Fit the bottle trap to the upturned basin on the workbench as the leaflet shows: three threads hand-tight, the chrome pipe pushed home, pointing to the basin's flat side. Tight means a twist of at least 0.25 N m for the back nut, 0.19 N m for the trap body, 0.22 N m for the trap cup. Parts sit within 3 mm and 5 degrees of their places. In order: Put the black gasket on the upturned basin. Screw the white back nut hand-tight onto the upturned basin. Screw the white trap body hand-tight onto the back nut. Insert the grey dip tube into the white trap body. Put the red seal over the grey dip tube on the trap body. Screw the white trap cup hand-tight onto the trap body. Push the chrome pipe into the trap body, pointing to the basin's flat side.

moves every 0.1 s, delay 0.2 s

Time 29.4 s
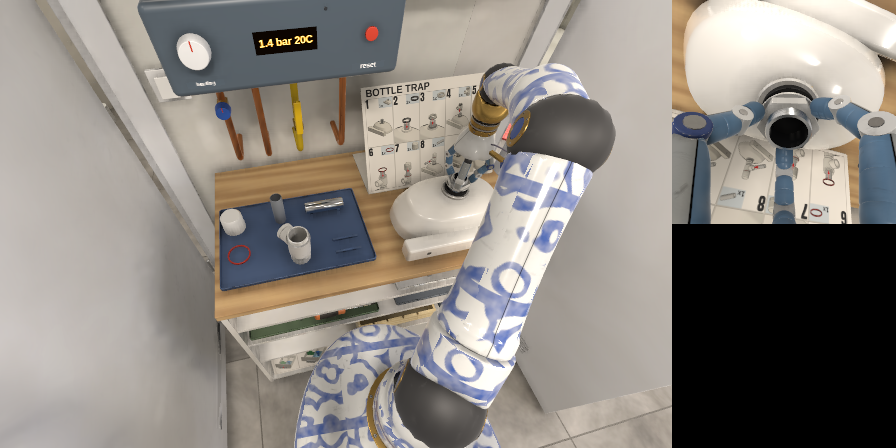C553 R579640391500600499400500507048t500472646i530517646m472516646e561553317

R498501499501556499500
R498501499500556499500
R498501499500555499500
R498501500501555499500
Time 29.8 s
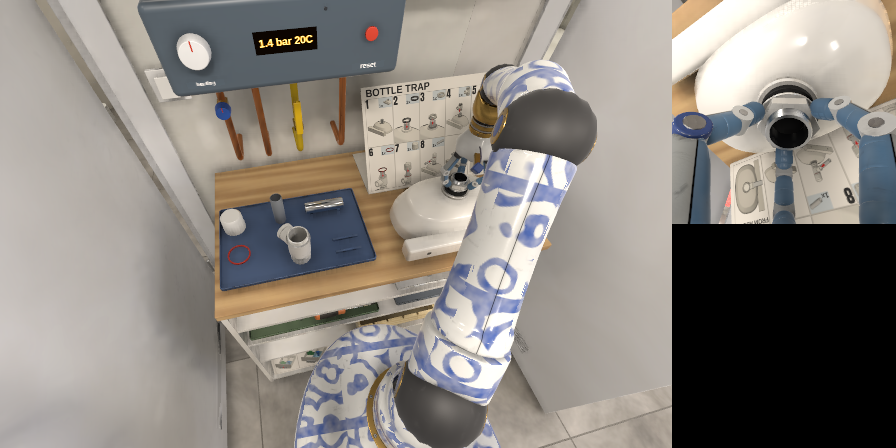C553 R579640390500600499437501577048t500472646i530518646m472516646e556552318

R498501500501555499500
R498501500500555499500
R498501501500556499500
R498501501501555499500
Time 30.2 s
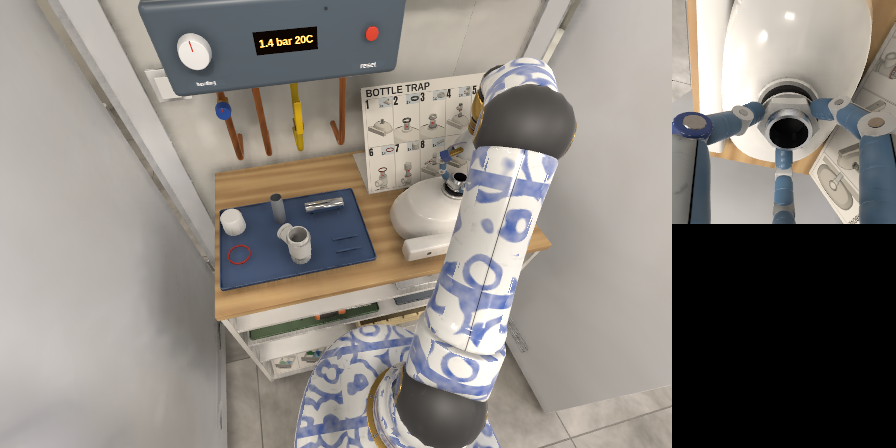C553 R579640390500600499512501599048t500472646i530518646m472516646e551552319

R498501501501555499500
R498501501500555499500
R499501501500556499500e491503505
R499501501500555499500
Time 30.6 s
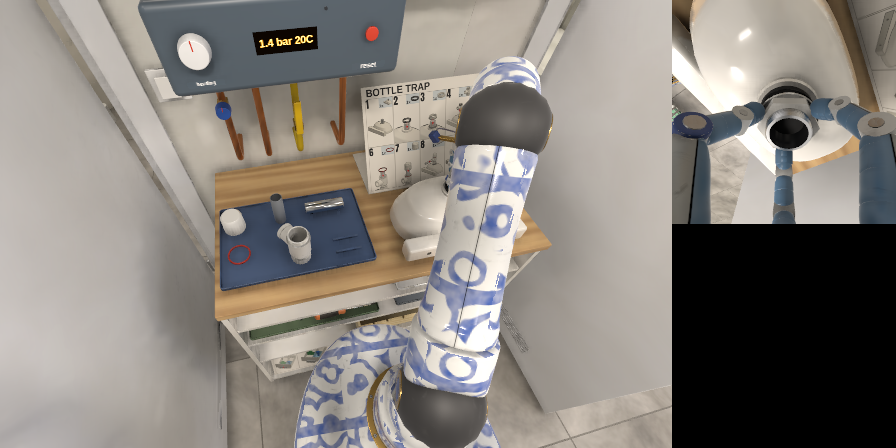C553 R578641390500600499581501559048t500472645i530518646m472516646e546552321

R500501501500555499500
R500501501501555499500
R500501501501555499500
R500501501500555499500
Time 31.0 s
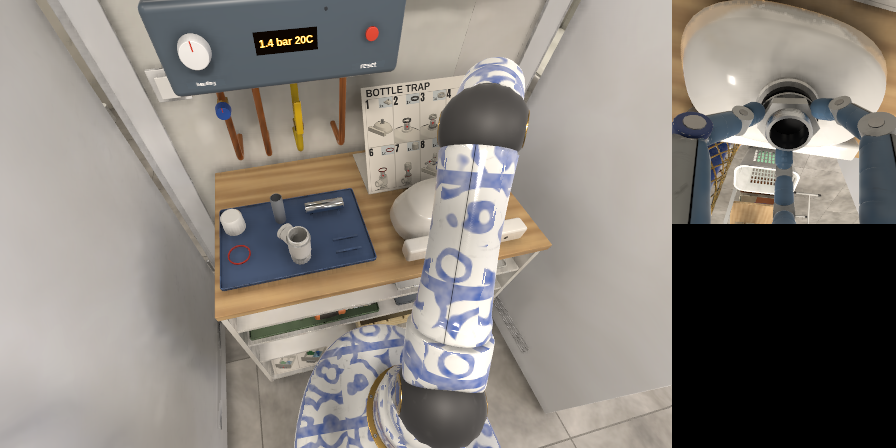C553 R578641391500600499598500481048t500472645i530518646m472516646e542554323

R501501500500555499500
R501501500500555499500
R501501500500555499500
R501501499501555499500
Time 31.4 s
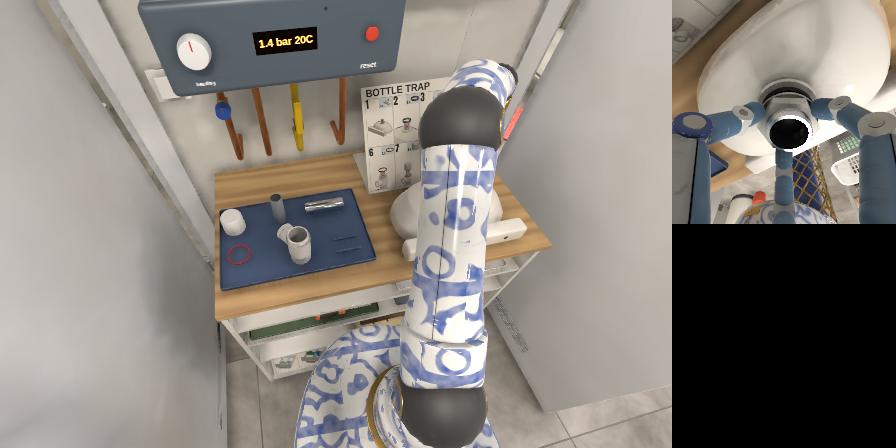C553 R578641391500600499554499416048t500472645i530518646m472516646e538556325

R501501499501556499500t501516494i469489486
R501501499500552499500
R500501498500532499500
R499501498500512500500
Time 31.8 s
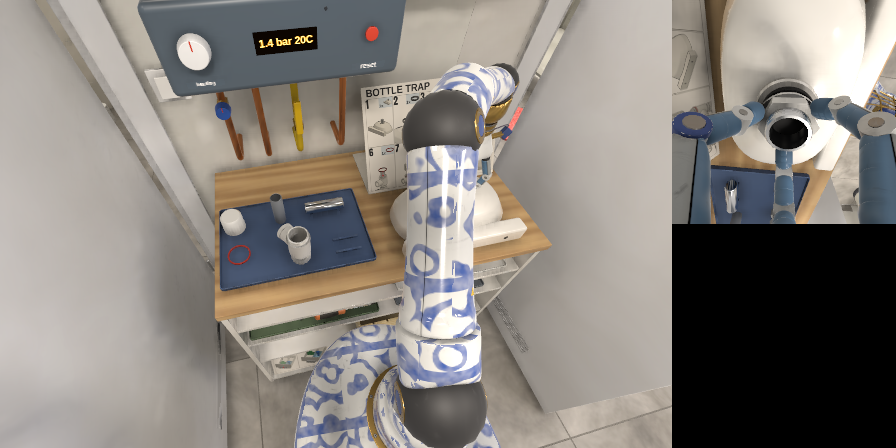C553 R578641392500600499476499403048t500472646i530518646m472516646e534559328

hold
hold
Rt500508497i484494495m516494495
Rt500499500i499500500m501500500
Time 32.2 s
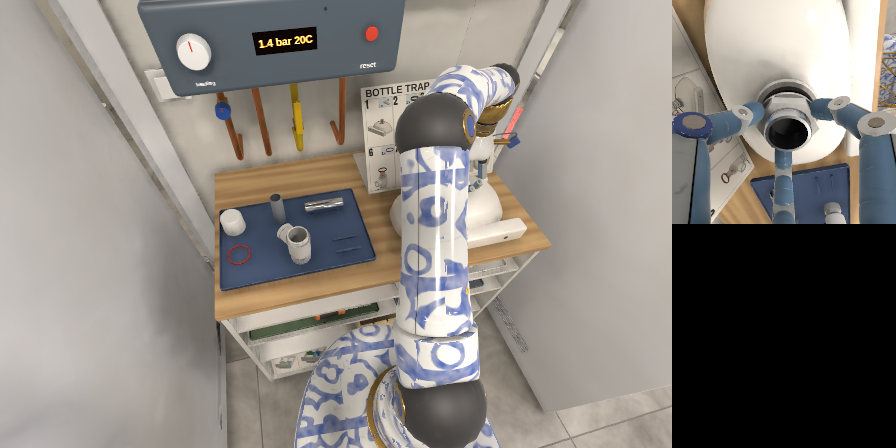C553 R579641392500600499449499414048t500470646i530517646m472515646e532560329

R499500497499499500500i501500500m499500500
R499500497499498500500t500499500i501501500m499501500
R499501497500495500500t500499500i501502500m499502500
R500501498500490500500t500499500i502502500m499503500
R500500499499473501500t500492500i506504500m494506500
R499499500499454501500t500491499i505503500m494504500
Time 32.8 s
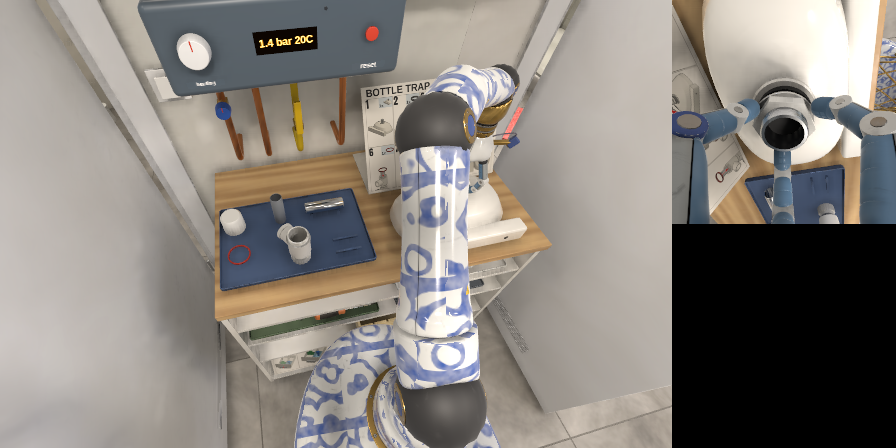C553 R579641391500600499454499411054t500466646i532518646m469516646e532559329

R500499500500446501500t500491500i503502500
R500500500500445501500t500497500m498501500
R500500500499445501500
R500499500499445501500
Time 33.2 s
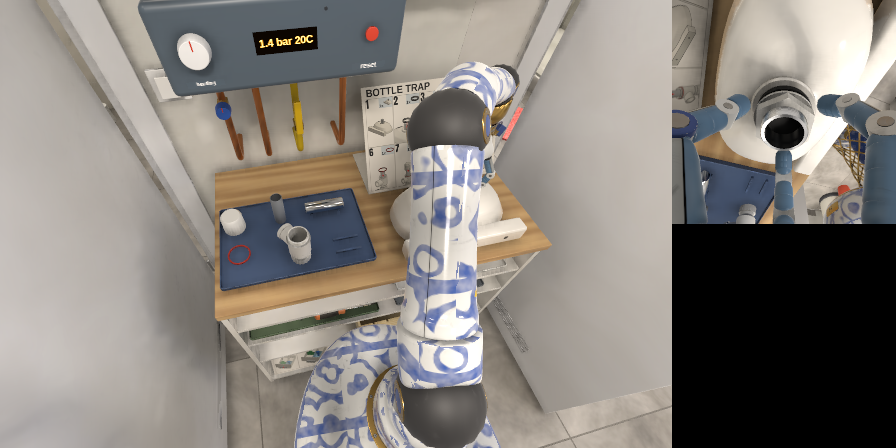C553 R578641391500600499518499402068t500457646i536521646m464520646e535557327

R500499500500445501500
R500500500500445501500
R500500500499445501500
R501499500499445501500
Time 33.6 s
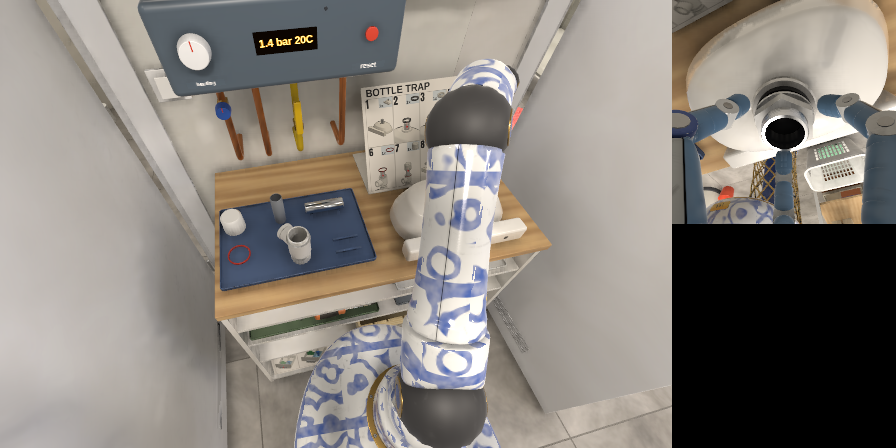C553 R578641391500600499584499446068t500458646i536521646m464521646e540555324

R501500500499445501500
R500500500499445501500
R499500500499445501500
R500499500499445502500
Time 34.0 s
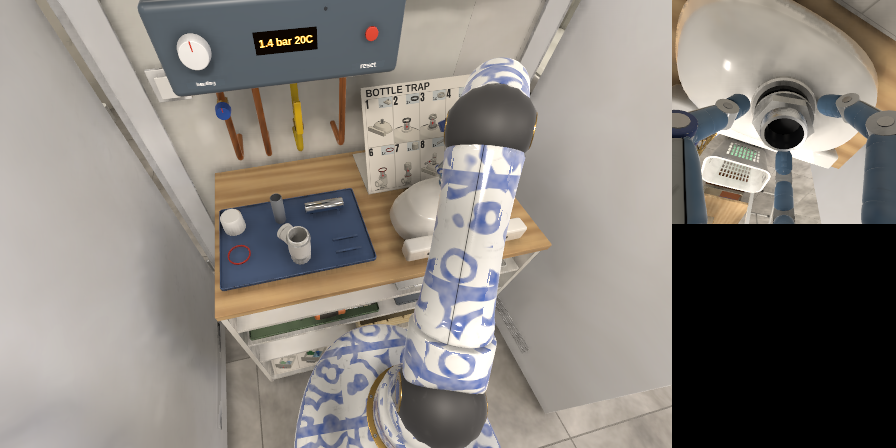C553 R578641391501600499597500524068t500458646i536521646m464521646e545553322

R500499500499446502500
R500500500500445501500
R500500500500445501500
R500500500499445501500
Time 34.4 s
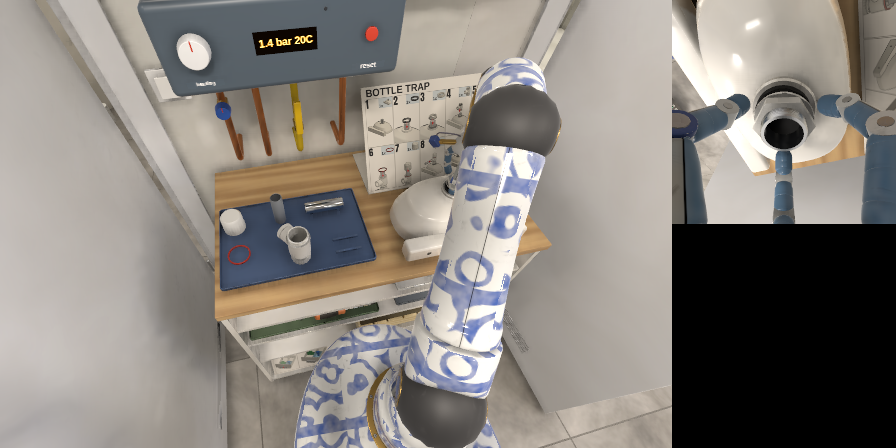C553 R578641391500600499548501588068t500458646i536521646m464521646e550553320

R500500500499445501500
R500500500499445501500
R500500500500446501500
R500500500500446501500
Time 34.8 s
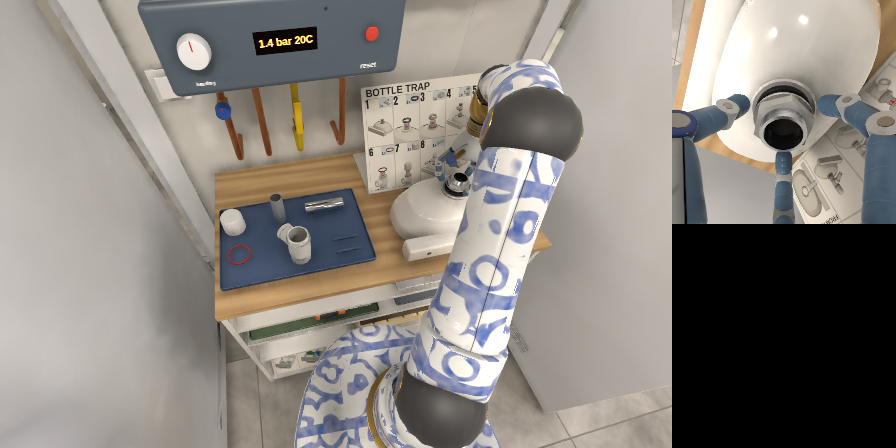C553 R578641391500600499468501595068t500458646i536521646m464521646e554552319

R500500500499445500500
R500500500499444500500
R500500500499445501500
R501499500500446501500
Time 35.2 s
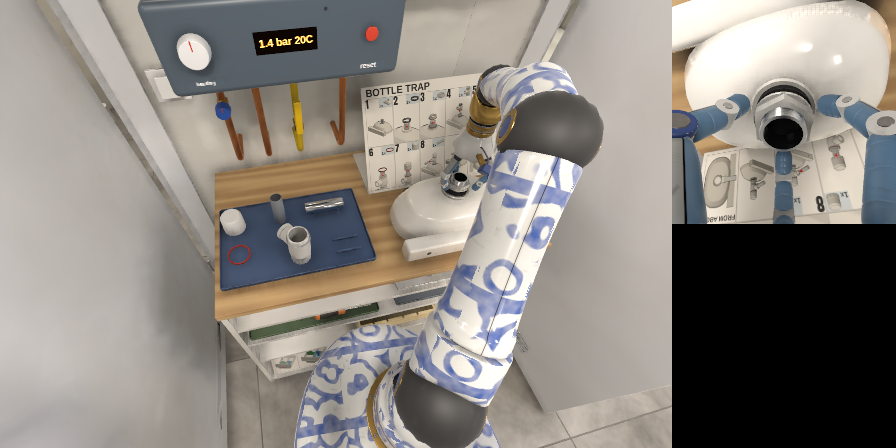C553 R578641391500600499414501551068t500458646i536521646m464521646e559553317

R500499500500446501500
R500500499499444501500
R500500500499445501500
R500500500500445501500
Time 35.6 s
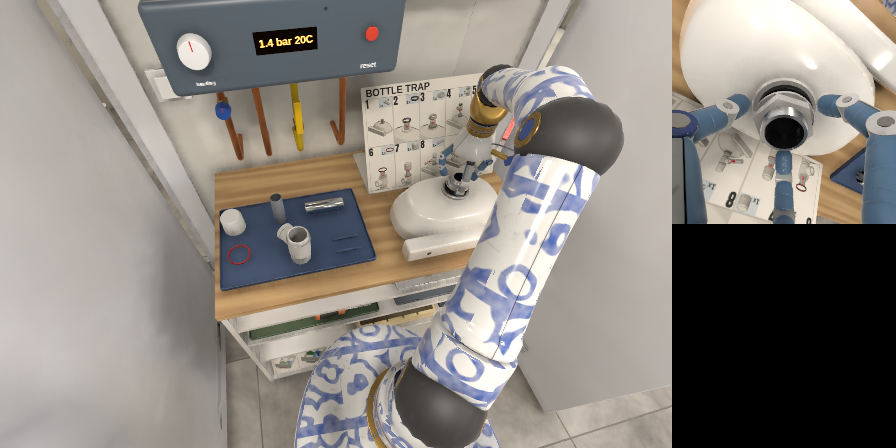C553 R578641391500600499407500462068t500458646i536521646m464521646e564554316

R500500500500445501500
R500500500500449500500
R500500500500468500500e510503497
R500500500500489500500
